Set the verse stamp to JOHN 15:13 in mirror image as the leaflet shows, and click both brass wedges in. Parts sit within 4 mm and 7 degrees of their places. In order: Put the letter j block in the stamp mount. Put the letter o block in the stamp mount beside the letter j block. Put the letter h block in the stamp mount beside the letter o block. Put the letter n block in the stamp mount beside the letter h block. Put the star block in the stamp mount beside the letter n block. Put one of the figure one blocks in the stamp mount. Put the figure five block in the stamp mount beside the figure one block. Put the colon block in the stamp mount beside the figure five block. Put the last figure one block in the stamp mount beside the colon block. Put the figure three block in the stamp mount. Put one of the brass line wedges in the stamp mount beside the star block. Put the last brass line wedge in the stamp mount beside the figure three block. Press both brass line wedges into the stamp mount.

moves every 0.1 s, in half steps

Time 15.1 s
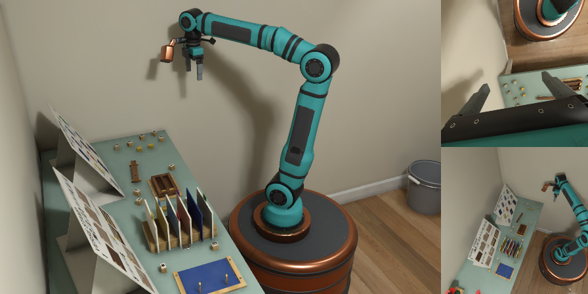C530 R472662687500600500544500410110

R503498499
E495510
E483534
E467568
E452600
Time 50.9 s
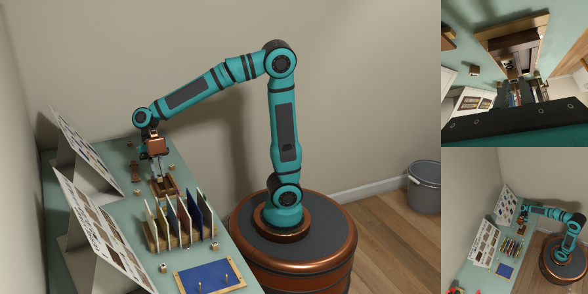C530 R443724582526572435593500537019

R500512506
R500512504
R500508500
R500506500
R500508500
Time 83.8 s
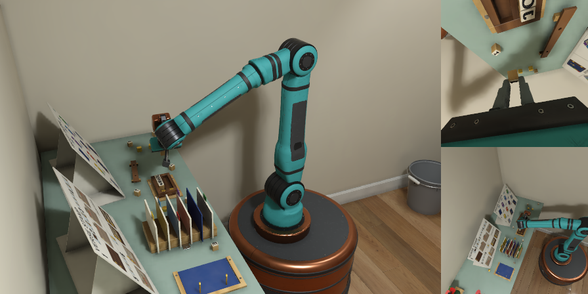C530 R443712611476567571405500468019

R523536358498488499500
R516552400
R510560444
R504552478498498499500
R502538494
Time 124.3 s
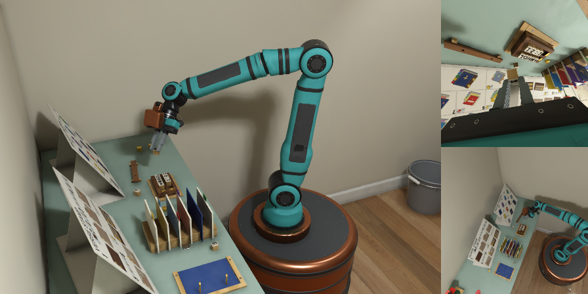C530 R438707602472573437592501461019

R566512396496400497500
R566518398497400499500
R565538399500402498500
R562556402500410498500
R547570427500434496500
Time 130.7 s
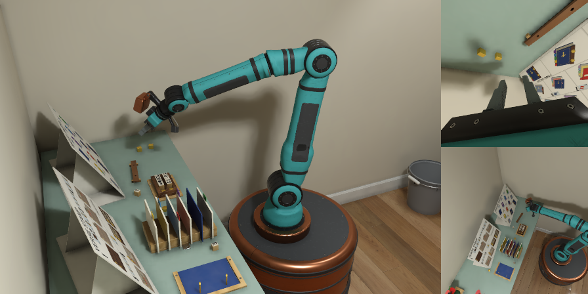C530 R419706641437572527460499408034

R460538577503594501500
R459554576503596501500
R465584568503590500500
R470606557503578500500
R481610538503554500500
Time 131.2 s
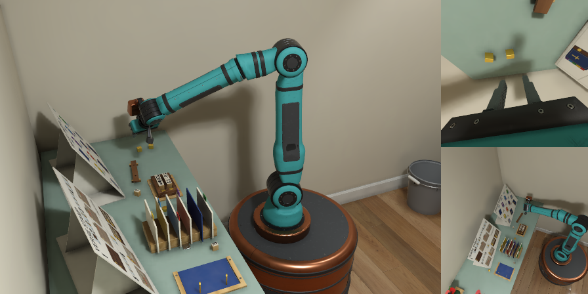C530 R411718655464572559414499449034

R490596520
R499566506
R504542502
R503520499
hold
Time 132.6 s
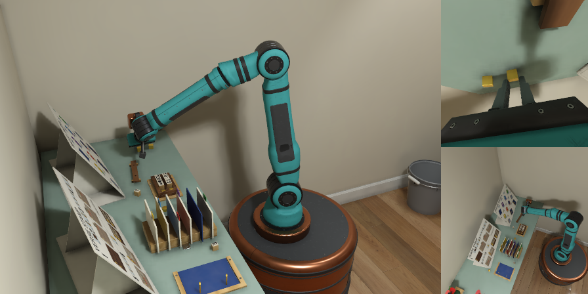C530 R410733658473572564408500461019

hold
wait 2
R503480499
R503458497500498500500
R507418490500486500500
R512386477500470500500
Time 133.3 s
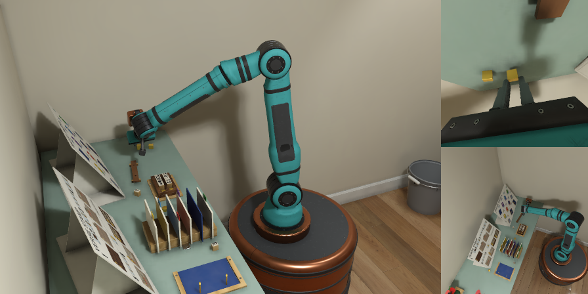C530 R410728658472572564409500459019

R521376457500444500500
R528384438499422502500
R535408425499406502500
R537428418499400502500
R536448418500406503500
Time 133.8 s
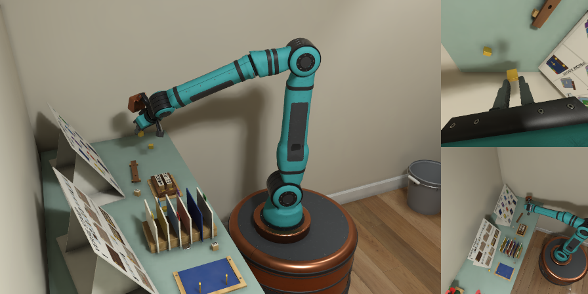C530 R415707646445572542439501420019

R535462420500414503500
R534472426499422503500
R531476430499428503500
R530480432498432501500
R529484433498434500500
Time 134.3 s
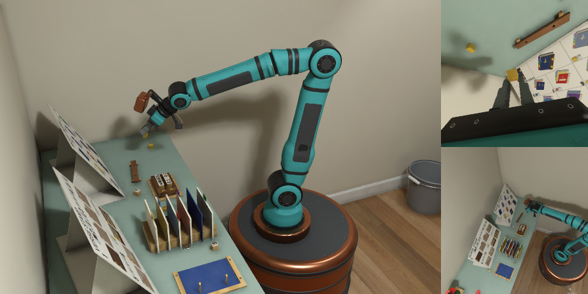C530 R421702631431572507490501401019

R531488430500434500500
R533490427500432500500
R534492422498428500500
R536492417498424500500
R539494409498416499500
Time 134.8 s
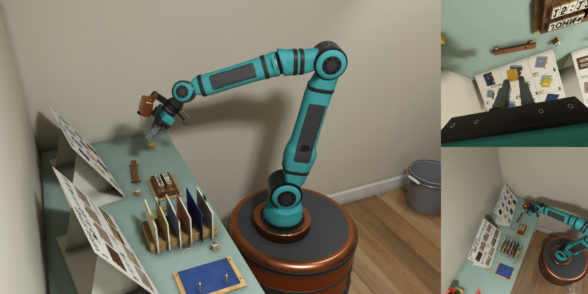C530 R427700617436572475536501407019

R543498401497408501500
R546502393497402501500
R546506391497398501500
R546512393497396497500
R545516398497396497500
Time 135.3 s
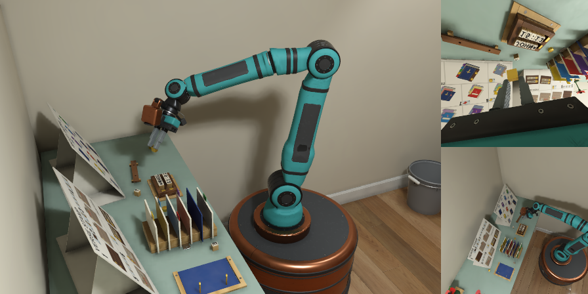C530 R436701596463572442586502448019

R545526400498396497500
R543534403498396496500
R542556408498398499500
R540580413498404498500
R531594435498426498500
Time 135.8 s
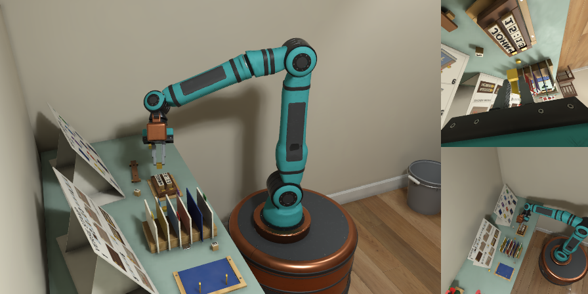C530 R444709577510572432599501516019

R521592459499452496500
R511572482
R506552494
R503528499
R502512501
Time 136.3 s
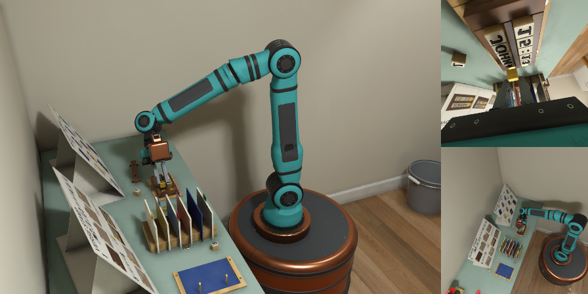C530 R447723572525572435593500536019

hold
R502500501
hold
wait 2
R501502503500498500500
R501508503
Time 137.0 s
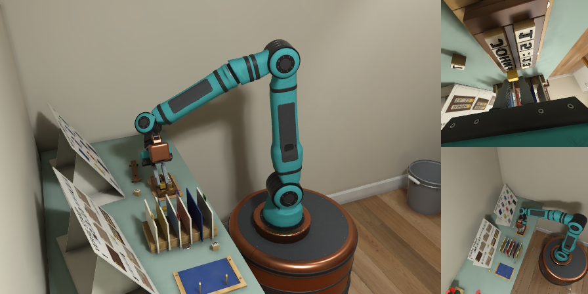C530 R447724572526572435593500537019

R500512504
R499512502
R500508500
R500506500
R501506498
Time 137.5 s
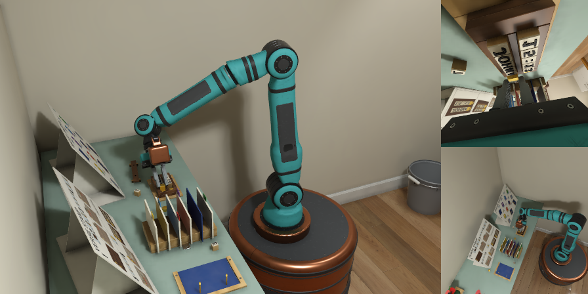C530 R446727572526572435593500537019

R500508500
R503510499
R502508501
hold
R502502501
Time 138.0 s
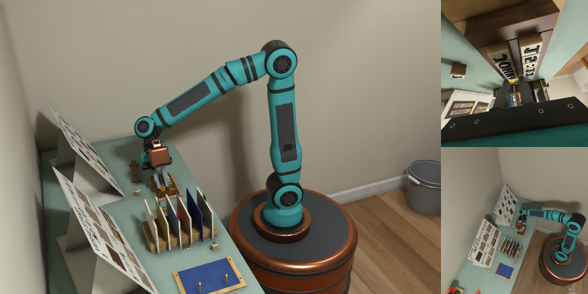C530 R446729572526572435593500537019

hold
hold
R503500499500500500510
R503500499500500500507
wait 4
R500488500
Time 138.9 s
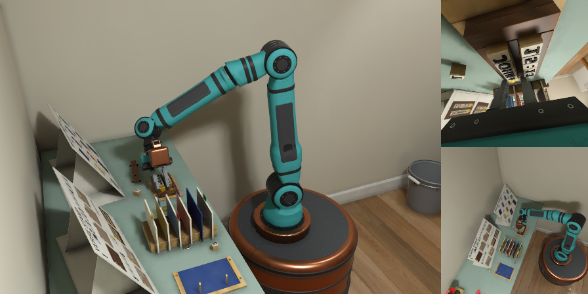C530 R446729572526571435593500537026

R502472501
R500444504500504500500
R500418511500514500508
R493400534500538500500
R488400557500566500500
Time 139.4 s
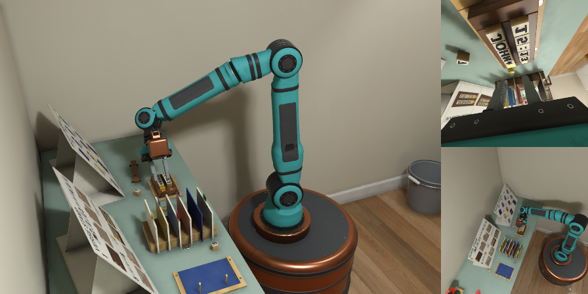C530 R446718574522572434595499530034

R485416575500586500500
R483438582500596502500
R479456585500598502500
R478468589500600502500
R479476593500600502500
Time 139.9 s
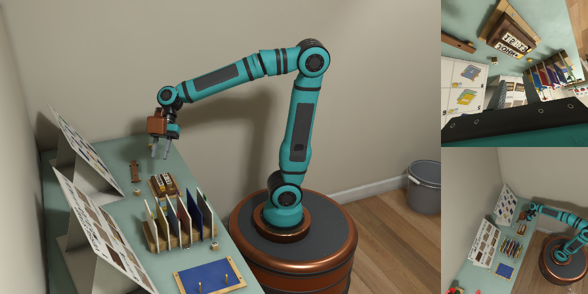C530 R442705590479572433595499469034

R479480595501600502500
R477486598501600502500
R476488601501600502500
R478492595501594501500
R479494590502588501500
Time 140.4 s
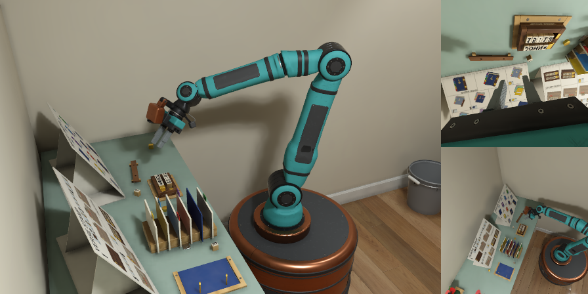C530 R437703609442572462554499416034

R482496581501580503500
R481496575503574504500
R484498571503570503500
R484500568501566502500
R484502568502566500500
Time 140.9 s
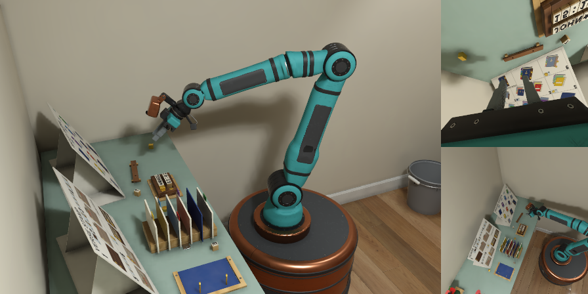C530 R433703624431572496505499400034

R482504569502568500500
R481506573502572500500
R480508577502576500500
R478512583502584501500
R478518588503592501500
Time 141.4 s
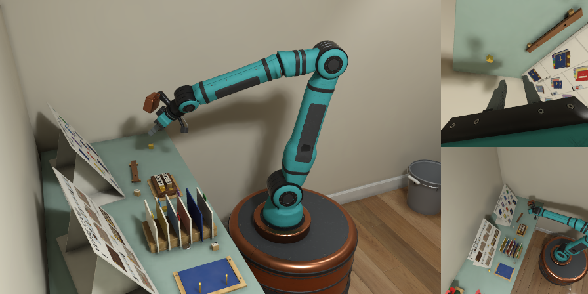C530 R430704639437572529457499410034

R477522591503598501500
R479530590502602499500
R479538586502602499500
R481556582503600500500
R482584574503592499500
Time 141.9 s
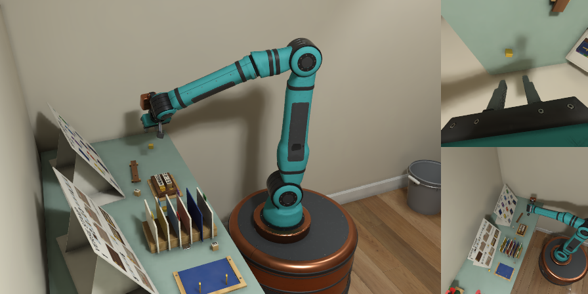C530 R425711656470573562410499457034

R486606562503578499500
R491608541503554497500
R498594520
R503566506
R504540500
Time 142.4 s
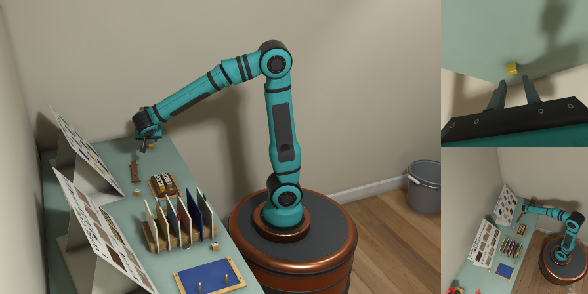C530 R423730664494572569400500492034

hold
R502506500
hold
hold
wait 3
R502498498500500502466
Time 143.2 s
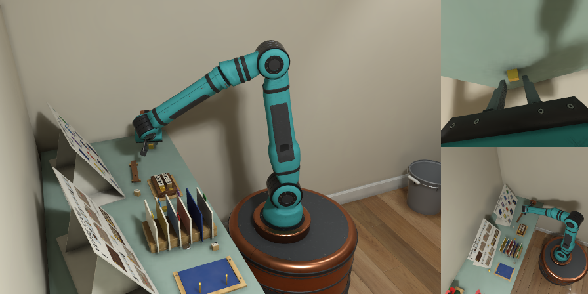C530 R423733665495572569400500492034

hold
hold
hold
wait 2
R502482500
R502460498500498500500
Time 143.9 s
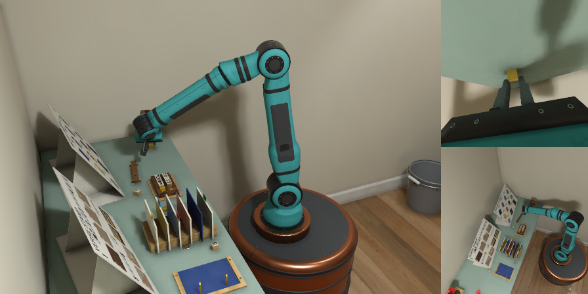C530 R423732664494572569400500492019

R505418490500486500500
R510386479500468500500
R516376459500442500500
R523386441500420500500
R526412428500406502500
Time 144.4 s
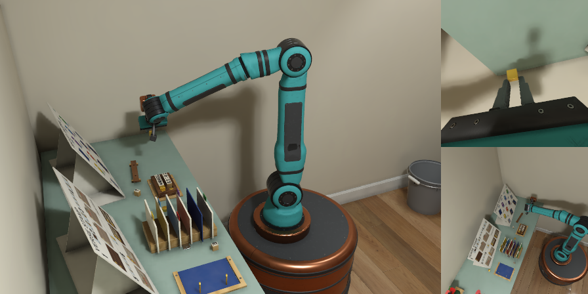C530 R425712658473572564408501461019

R528432421499400502500
R531450417499398502500
R532460412499398502500
R532468412499404501500
R530474416498410501500
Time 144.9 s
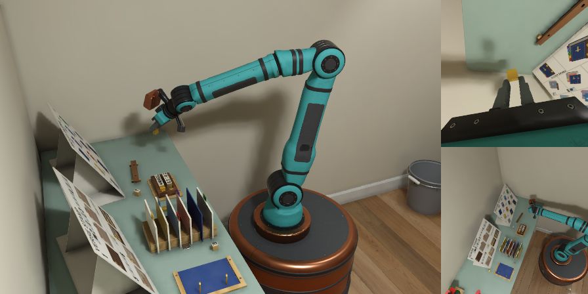C530 R431703641439572533454501411019

R528478422499418503500
R526482427499424503500
R525486429499428503500
R524490431498432500500
R524492431498432500500
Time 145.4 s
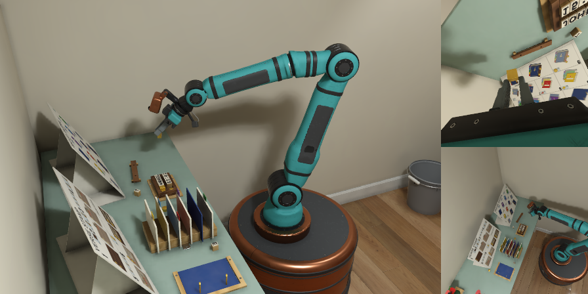C530 R436700627431572498503501400019

R525494428498430500500
R526496424498426500500
R526496419498420500500
R529498410498412499500
R531500405497406501500
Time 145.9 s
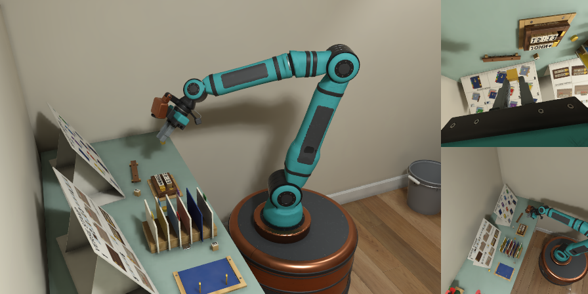C530 R441700611442573464554501416019

R534504400497400501500
R534508399497398500500
R534514400499396499500
R534518404498396497500
R533526409498396497500
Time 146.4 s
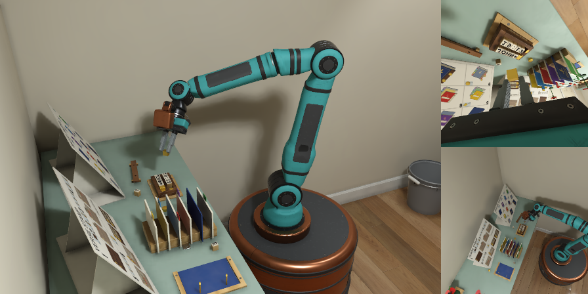C530 R448702591478573435595501470019

R531536412497396497500
R530560414497398497500
R528582419498406496500
R523592439498430498500
R515588464498456498500
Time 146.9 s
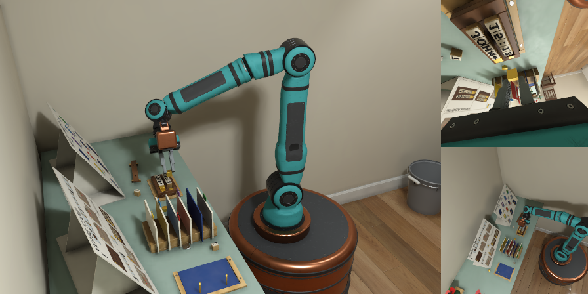C530 R453716576521572434595501531019

R509568484
R506546496
R503524499
hold
hold
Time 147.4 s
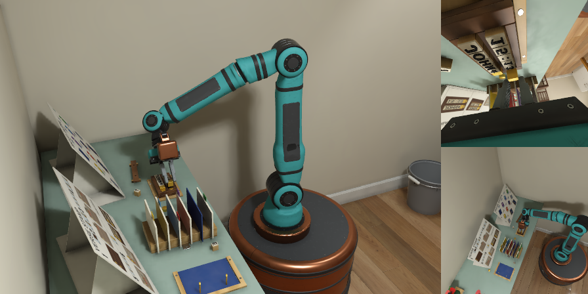C530 R453724574525572435593500536019

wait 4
R502504501
R501508503
R501512503
R501510503
R502508501
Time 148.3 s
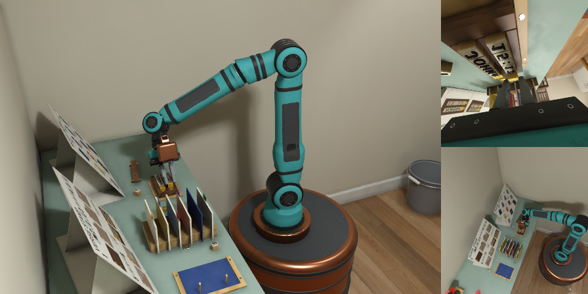C530 R453726575525572435593500536019

hold
R502506501
R502510501
R502510501
R503508499
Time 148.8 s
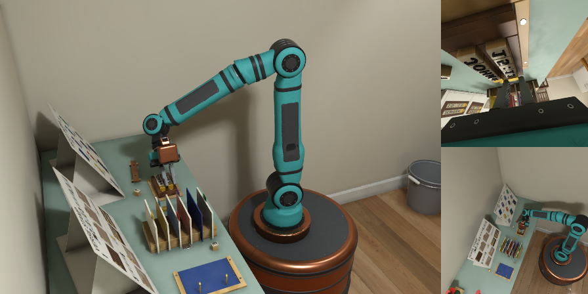C530 R453728575525572435593500536019

R503504499
hold
hold
hold
R502498501500500500510
R502498501500500500503
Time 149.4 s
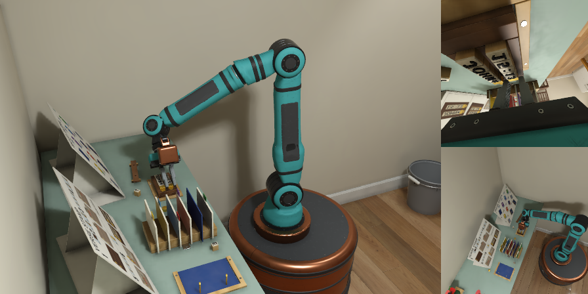C530 R453728575525572435593500536020

hold
hold
hold
hold
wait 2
R503488499
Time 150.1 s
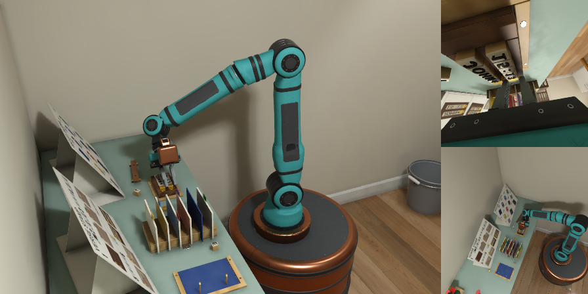C530 R453728575526572435593500536022

R503476499504500501500
R500466500521500508500
R497464501541500516500
R491472501569498527500
R485484501590498535500
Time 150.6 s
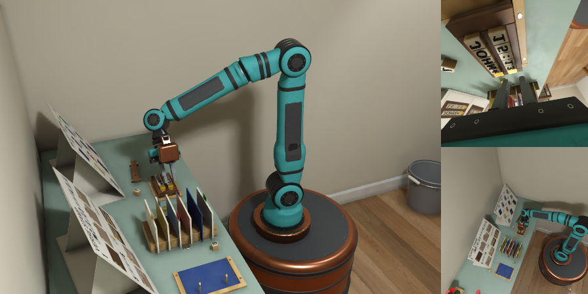C530 R453724575521584450593499537022

R478494500589498537500
R479500498577500535500
R485504500554500526500
R489504500536500518500
R496502500
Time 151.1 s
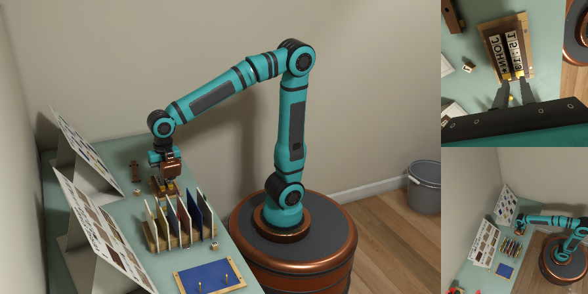C530 R449724575502600496593500537022

hold
hold
hold
R502498501500500500500
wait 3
R501506503
R503516503
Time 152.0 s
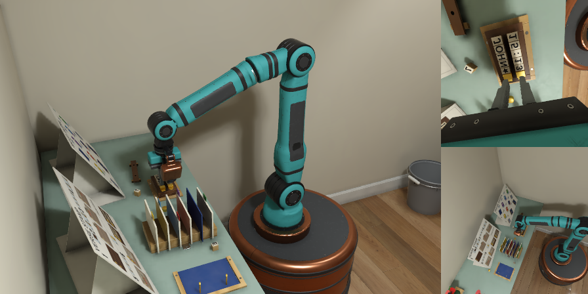C530 R449725575500600500593500537022

R503522503
R502522501
R502522501
R502524501
R502524501
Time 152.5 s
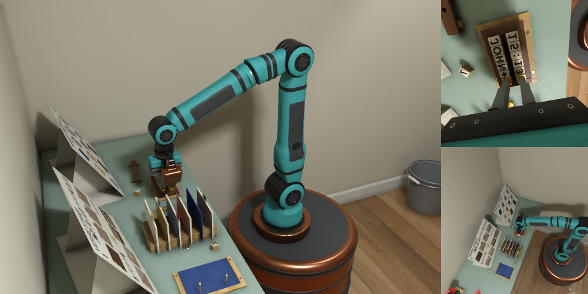C530 R449729575500600500593500537022

R502526501
R502532501
R502534501
hold
hold
R502526501
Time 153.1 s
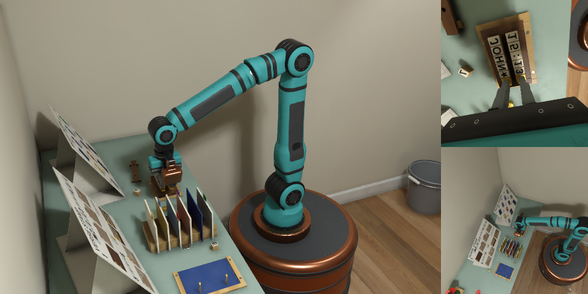C530 R449729575500600500593500537022

R502518501
R502508501
R502498501
R502486501
R502476501
R502470501
R504470501
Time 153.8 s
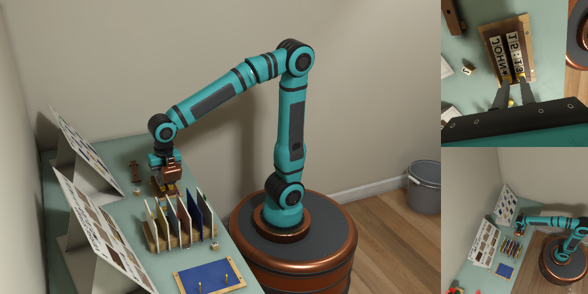C530 R449726575500600500593500537022

R502480501
hold
hold
hold
hold
R501476503496510499500
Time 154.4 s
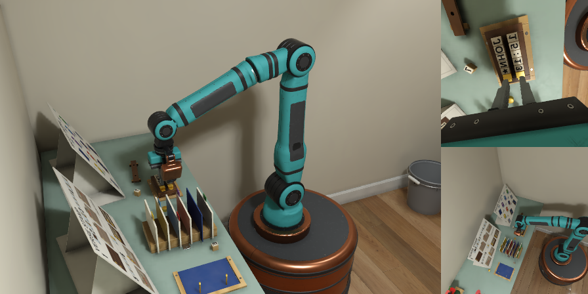C530 R449724575500600500593500537022

R503454503491522496500
R506440511474552494500
R513442517458578494512
R519452528444602499500
R523460534441610505500
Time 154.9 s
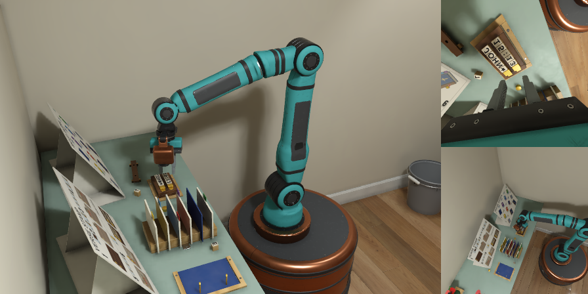C530 R451715578497597477600501493034

R524466536442610514500
R524468537447604521500
R522470535454598527500
R521470534460592531500
R521474531468584531500
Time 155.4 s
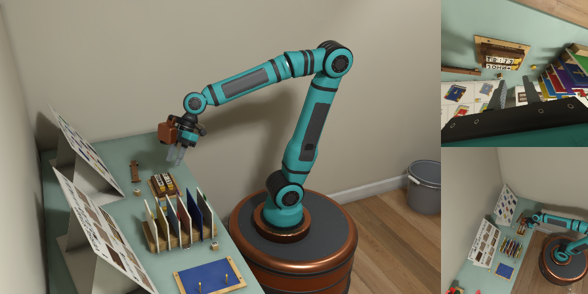C530 R455709585460582460571500429034

R520476528475578533500
R517478523481564531500
R513482519486550527500
R511486513491534520500
R508490511494522513500
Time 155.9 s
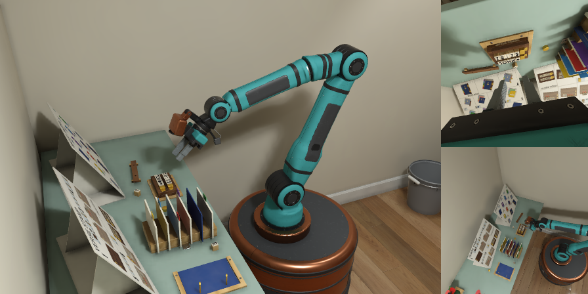C530 R458705589433568472538500408034

hold
hold
hold
hold
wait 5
R499500502500502500500
